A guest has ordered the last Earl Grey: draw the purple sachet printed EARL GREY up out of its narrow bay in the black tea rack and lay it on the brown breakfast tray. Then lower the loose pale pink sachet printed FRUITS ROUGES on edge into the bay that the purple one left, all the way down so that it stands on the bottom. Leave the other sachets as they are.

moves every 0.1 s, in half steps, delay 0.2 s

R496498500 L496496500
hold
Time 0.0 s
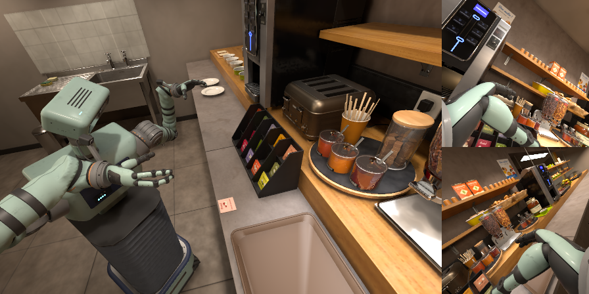C536 R454581343577518561562500421081t513490603i518589604m503590605e371578271 L466581456546509412415534459080t513510603i520411604m505411605e409656500

Li501500500
L498498500m501500500
R498496500 Li502500500m502500500
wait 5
R496490500 L494490500e510498500
R492474502500500498500e504500498 L492476502e570498486
R490458504e504494500 L492464502498502500500e661488454
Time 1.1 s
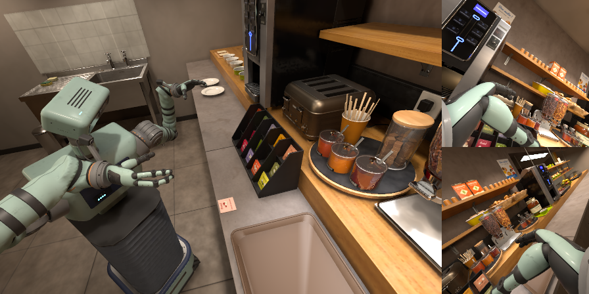C536 R454581343577518561562500421081t513490603i518589604m503590605e371578271 L466581456546509412415534459080t513510603i520411604m505411605e409656500

R494448502e500482502 L494452502e708452430
R498444500e498478504 L484432510500498496500e692402429
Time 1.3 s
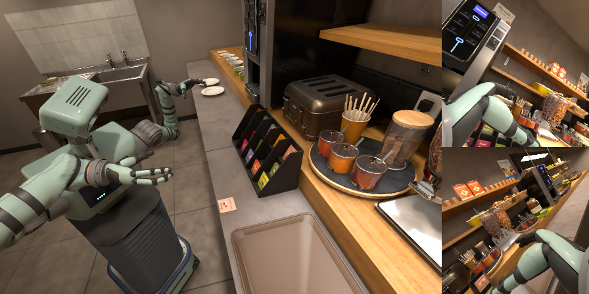C536 R453579343577518561562500421081t513490603i518589604m503590605e371577271 L465579456546508412415534459080t513510603i520411604m505411605e416656499

R498452498e496476506 L478432513498496494500e605406457
R496460498e494476504 L476440513498498494500e524436489
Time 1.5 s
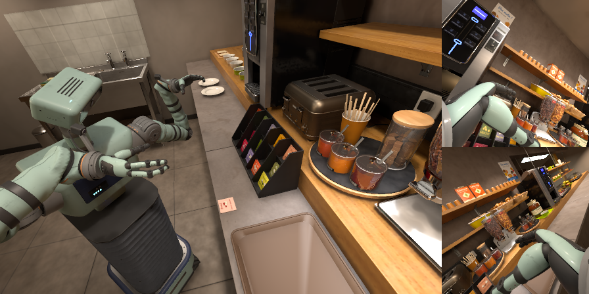C536 R453573343577517561562499421081t513490603i518589604m503590605e371575271 L464574457545507411415534460080t513510603i520411604m505411605e439651491

R494460500e490468506 L472442513498500494500e496450504
R496460500e486460508 L476446513498500494500e494454502
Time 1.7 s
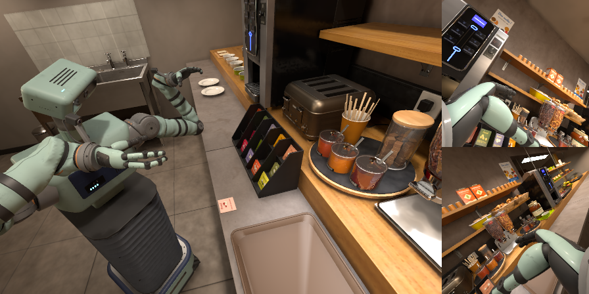C536 R454568343577518561562500421081t513490603i518589604m503590605e370572272 L463566458546505411416535458080t513510603i520411604m505411605e452640486

R502468498e486460508 L482454512498500496500e496460498
R504480496e488468506 L486466508498500498500e496470490
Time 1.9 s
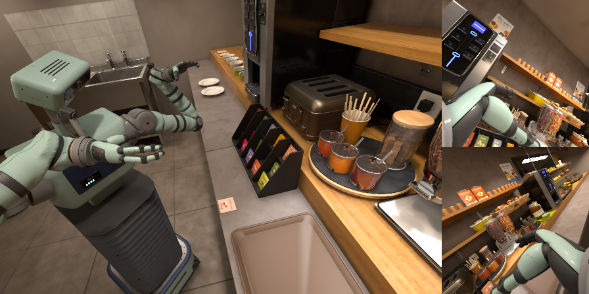C536 R453563343577517561562499421081t513490603i518589604m503590605e369568273 L460559460546503411417537458080t513510603i520411604m505411605e451634487

R502492494500500502500 L492482502e498486490
hold
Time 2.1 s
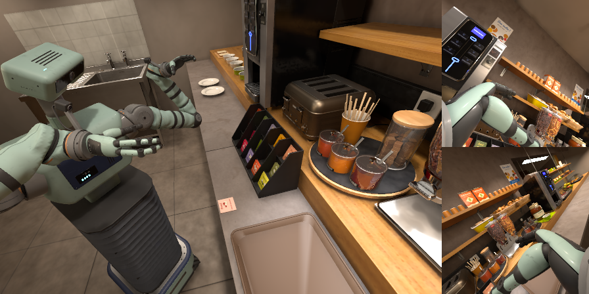C536 R453559343577517561562499421081t513490603i518589604m503590605e367563274 L458554462546501411418538458080t513510603i520411604m505411605e450630487

R498500498
hold
